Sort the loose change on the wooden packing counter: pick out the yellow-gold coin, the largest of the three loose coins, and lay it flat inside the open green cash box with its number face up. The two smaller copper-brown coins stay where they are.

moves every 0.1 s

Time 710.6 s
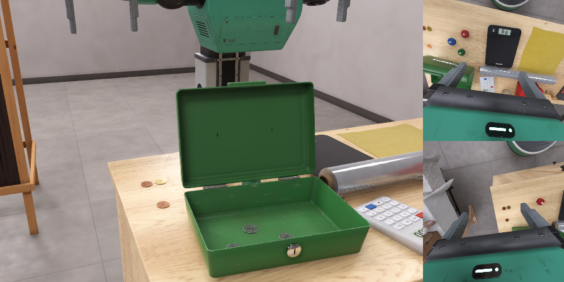C522 R444524461501600500593499536110e378497521 L552518462499600501593500536110e624478520

R501499502500500500495 L501499502
R503504500500502500500
R507513496500505500488
R511521492500509500500
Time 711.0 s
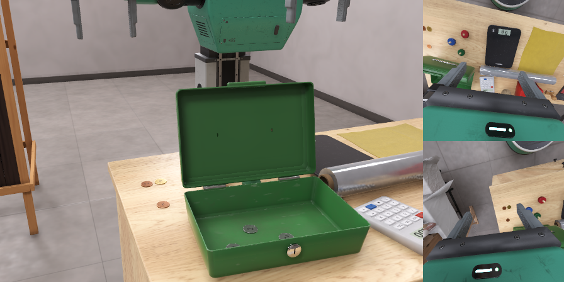C522 R446528460501600500595499531094e379496520 L552518462500600501593500536110e624478520

R514526489500514500488e505494489
R515527488499516500500e507495487
R515526489499517500489e508495486
R515523489499518500500
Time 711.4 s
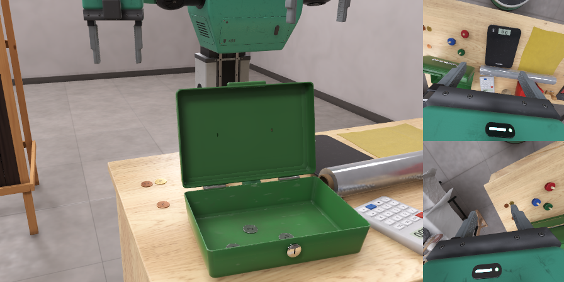C522 R452540454500600500600500508072e381494515 L552518462500600501593500536110e624478520

R514523489500519500490
R513521490500518500500
R513521490499518500491e509498485
R513520490499518500500
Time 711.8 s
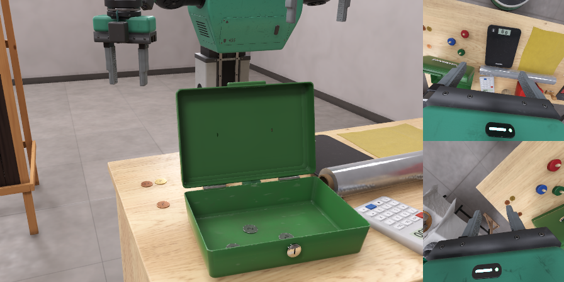C522 R458549449500600500598500480053e386491509 L552518462500600501593500536110e624478520

R513520491500518499493
R512519491499518499500
R512519492499518500497
R512520492500518500500
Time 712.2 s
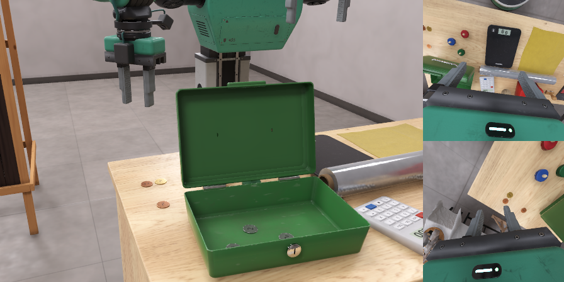C522 R463558445500600500589500455043e390490503 L552518462500600501593500536110e624478520

R512520492500518500500
R511521491499518500500
R511522492499518500500e514505484
R511523492500518500500
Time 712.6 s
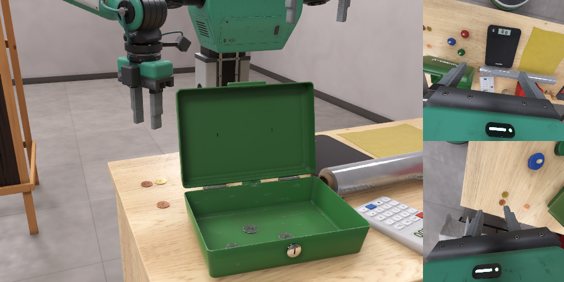C522 R467568440500600500574500432043e395491496 L552519462500600501593500536110e624478520

R511524493500518500500
R511526492499518500500
R510528493499518500500
R509528494500516500500
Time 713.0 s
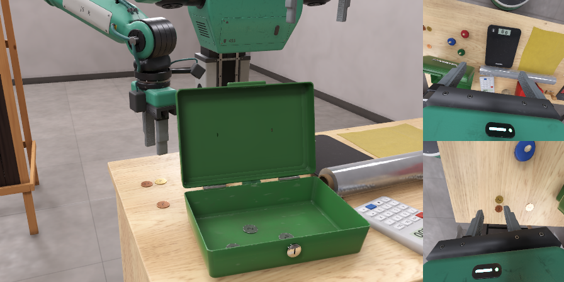C522 R472580437500600500553500415043e401493490 L552518462500600501593500536110e624478520

R509527495500514500500
R507523496499510500500
R505518497499507500500e512504490
R503512499500504500500
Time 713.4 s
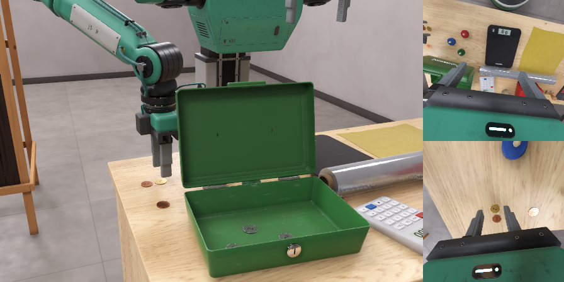C522 R474590434500600500541500409043e406496485 L552518462500600501593500536110e624478520

hold
hold
R500498502499500499500
hold
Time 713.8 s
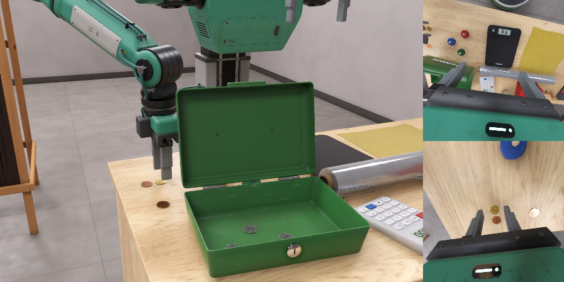C522 R474590434500600500540500408043e407496485 L552518462500600501593500536110e624478520

R501500501
R501504500
R501508500
R501509501
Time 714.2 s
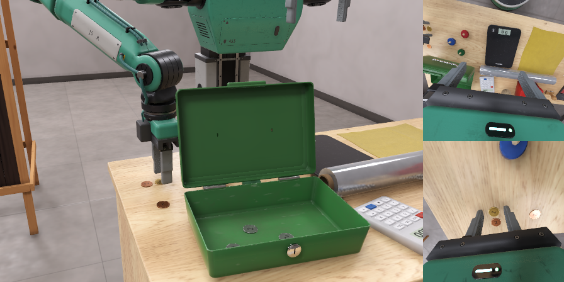C522 R474593434500600500540500408043e407497484 L552518462500600501593500536110e624478520

R501508502500500500489
R500505501
R500502501
R500501501500500501487
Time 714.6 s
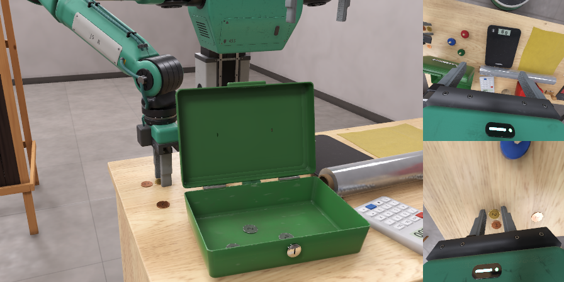C522 R475595434500600500540500408024e408498484 L552518462500600501593500536110e624478520

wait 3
R500501501500500500495
hold
hold
R500494501
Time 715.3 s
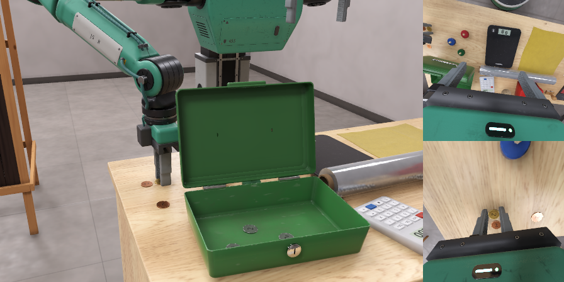C522 R475595434500600500540500408023e408498484 L552518462500600501593500536110e624478520

R499486502500500500500
R496476503
R490469504500500499500e487491511
R486462500501500497500e486489513
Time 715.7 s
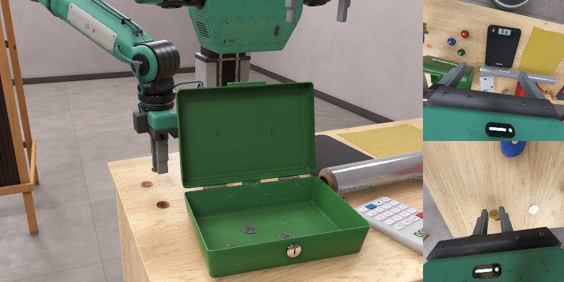C522 R472586435501600500540500408023e404496487 L552518462500600501593500536110e624478520

R485457494502500496500
R487456485503500495500
R491457475504501494500
R496464465504501493500
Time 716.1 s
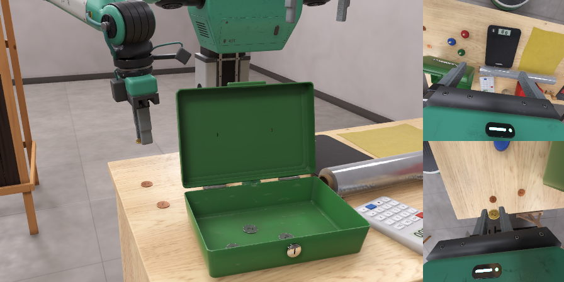C522 R467568428509599504540500408023e400492492 L552518462500600501593500536110e624478520

R503471457504501492500
R510481453503500492500e532494474
R515489452503500491500
R521496453503501491500
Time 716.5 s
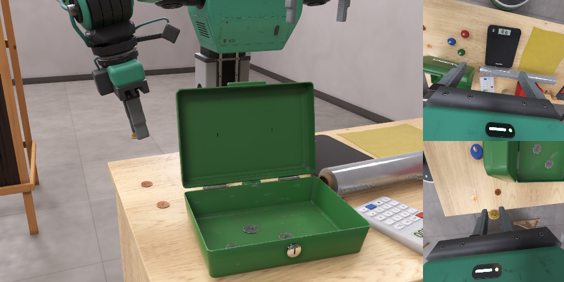C522 R470560408522597510539501408023e411490482 L552518462500600501593500536110e624478520

R526504456504501492500
R532511461503501492500
R537517467503501492500
R541522477502501493500
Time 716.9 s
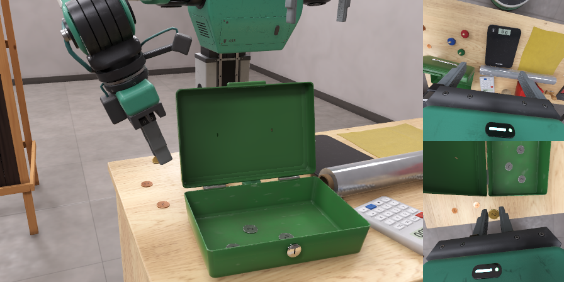C522 R482563391534593516538501408023e433498470 L552518462500600501593500536110e624478520

R543524487502500494500e555525483
R539523497502500496500e543520490 L500499502
R532520504501500497500e529516494
R523515507
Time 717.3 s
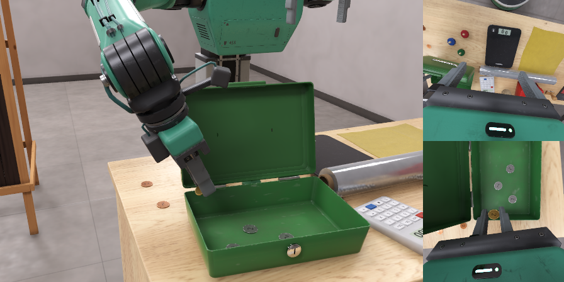C522 R498573387541589519539502408023e449506465 L552519462499600501593500536110e624478520

R516509507
R508506506500501500500
hold
hold
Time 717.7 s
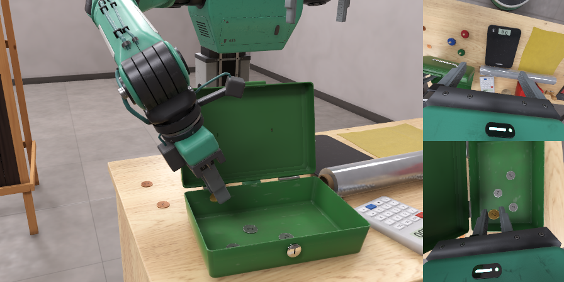C522 R503576388542589518538501407023e450507465 L552518462500600501593500536110e624478520

hold
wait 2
R500497503
R500496504
hold
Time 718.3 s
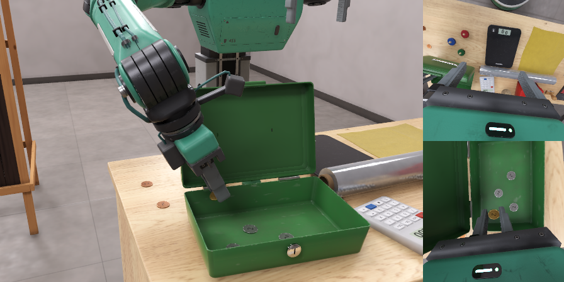C522 R502576389541589518538501407023e449507465 L552518462500600501593500536110e624478520

hold
hold
R502500502
R502504504
R502509505
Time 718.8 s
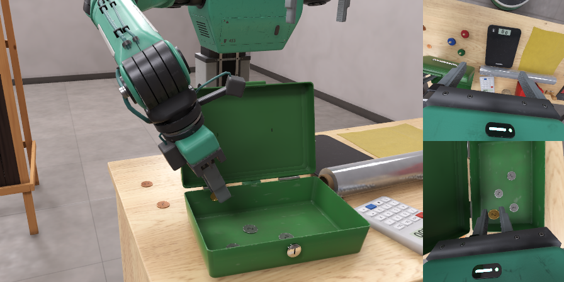C522 R503577389541589518538502407023e449507465 L552518462500600501593500536110e624478520

R503515505
R505521504
R506522504
R505520504
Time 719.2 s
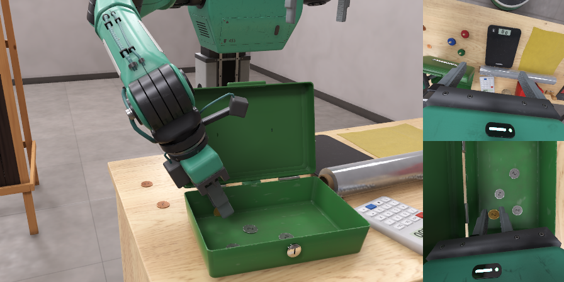C522 R504585390541589519538502407023e451512465 L552518462500600501593500536110e624478520

R504516504
R503512503
R502509503
R502506502
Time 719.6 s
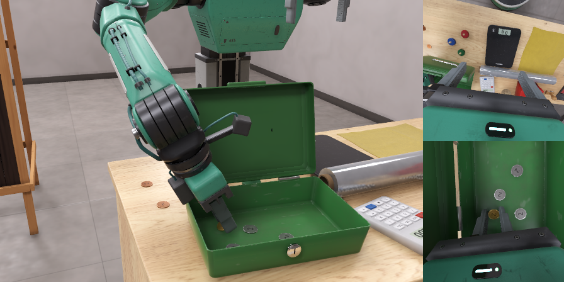C522 R506591391542589518538502407023e453516465 L552518462500600501593500536110e624478520

hold
hold
hold
R500499502500500500513
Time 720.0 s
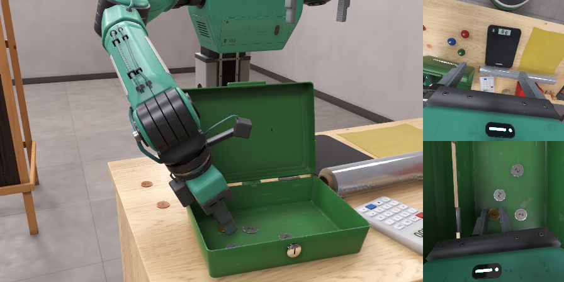C522 R506592391542589518538501407023e453516465 L552518462500600501593500536110e624478520

hold
R500498503
R500497502
R499492502
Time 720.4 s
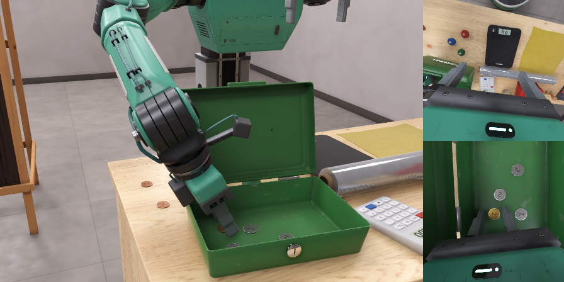C522 R506592391542589518538501407036e453516465 L552519462500600501593500536110e624478520

R498486501
R496477500e501490498
R494469499500500500540e500484498
R492460498500500500540
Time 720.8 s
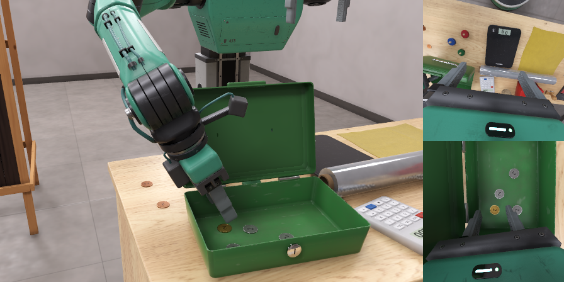C522 R504582390542589518538501407062e450511465 L552518462500600501593500536110e624478520

R491455498500500500529
R491453497
R492456498
R493464499
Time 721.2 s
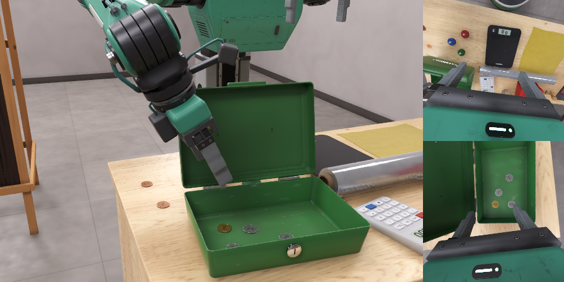C522 R500563388542589518538501407080e446502466 L552518462500600501593500536110e624478520

R495475500
R498487500
R500495502
hold
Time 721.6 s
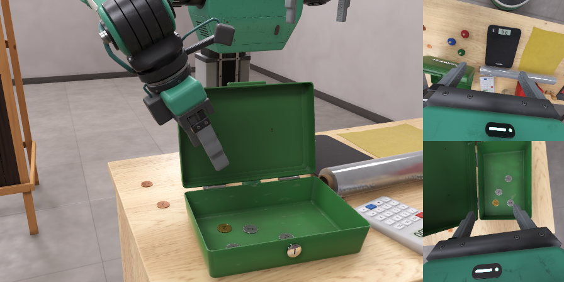C522 R499559388542589519538502407080e446500466 L552518462500600501593500536110e624478520

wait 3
R501499502
hold
R502499502
R501499502e508499499
hold
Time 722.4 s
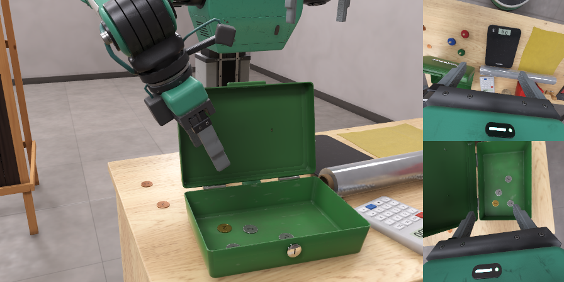C522 R499559388542589519538502407080e446499466 L552518462500600501593500536110e624478520

hold
hold
hold
hold
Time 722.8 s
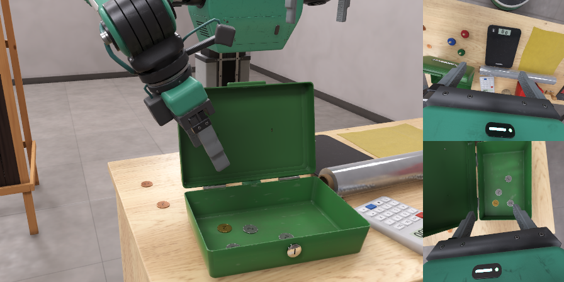C522 R499559388542589519538502407080e446499466 L552518462500600501593500536110e624478520

hold
hold
hold
hold
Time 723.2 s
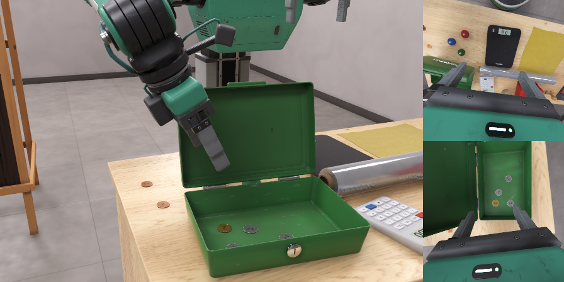C522 R499559388542589519538502407080e446499466 L552518462500600501593500536110e624478520

hold
hold
hold
hold
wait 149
done
